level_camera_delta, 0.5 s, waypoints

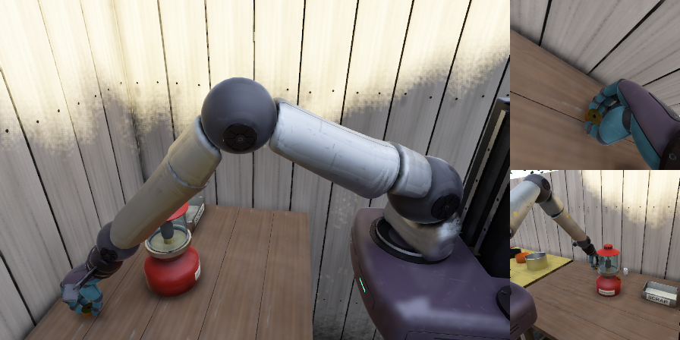R -364 589 466, 0 100 0, -97 0 26, 21, tips 15 30 123, 21 66 125, 3 66 126, -13 61 122, -27 64 110. Base. Camera 1457, 0 46 89, 100 -1 0

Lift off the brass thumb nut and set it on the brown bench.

R499500501500500500485t503525490i499483494m501491497r500501500l500500500 B500500500
